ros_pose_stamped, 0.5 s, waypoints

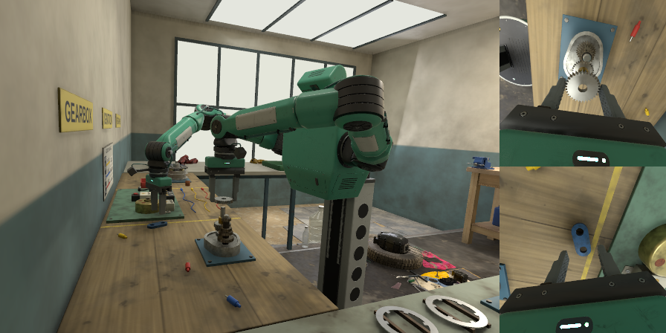R 690 -148 64, 0 0 -100, 26 -97 0, 50. L 554 118 159, 0 0 -100, 99 -15 0, 58. Base. Camera 900 876 360, -49 -86 -12, -87 49 5
right_pose: {position: {x: 0.6902, y: -0.1483, z: 0.0636}, orientation: {x: -0.991, y: -0.130, z: 0.001, w: 0.001}}
right_gripper: {position: 0.0503}
left_pose: {position: {x: 0.5544, y: 0.1179, z: 0.1590}, orientation: {x: 0.757, y: 0.653, z: -0.001, w: 0.001}}
left_gripper: {position: 0.0581}
base: {forward: 0.0000, left: 0.0000, turn_left: 0.000}

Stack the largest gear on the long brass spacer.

right_pose: {position: {x: 0.6900, y: -0.1484, z: 0.0636}, orientation: {x: -0.991, y: -0.134, z: 0.000, w: 0.000}}
left_pose: {position: {x: 0.5548, y: 0.1183, z: 0.1452}, orientation: {x: 0.754, y: 0.656, z: -0.004, w: 0.000}}
left_gripper: {position: 0.0482}
base: {forward: 0.0001, left: -0.0004, turn_left: -0.001}
